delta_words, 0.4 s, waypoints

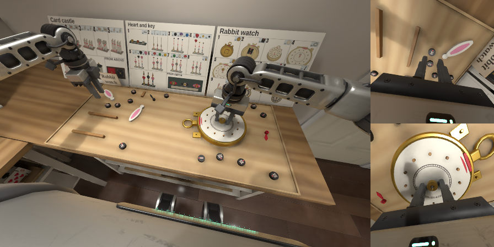R 151 390 311, 0 100 0, -91 0 41, 35. L -375 350 428, 0 100 0, 4 0 100, 26. Base. Head 10 53. Camera 439, 0 80 60, 100 0 0

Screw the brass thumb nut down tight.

R up 1 ccw 34 L cw 1 B500500500
